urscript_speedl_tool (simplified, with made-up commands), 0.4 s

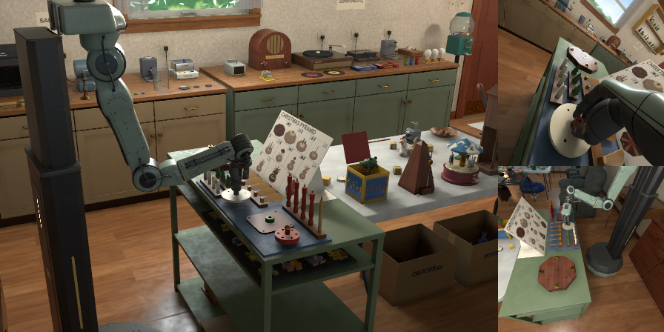R -40 898 1958, 0 100 5, -1 -5 100, 11, tips 20 38 149, 31 69 151, 8 69 150, -14 49 71. Base. Camera 1772, 0 38 92, 100 -1 0

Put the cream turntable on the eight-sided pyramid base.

speedl(in_tool([0.000, 0.000, -0.003, 0.00, 0.00, 0.00]), a=5)
rq_move(255)
set_thumb([0.000, 0.000, 0.000])
set_index([0.000, 0.000, 0.000])
set_middle([0.000, 0.000, 0.000])
set_ring([0.000, 0.004, -0.009])
set_base([0.000, 0.000, 0.000])
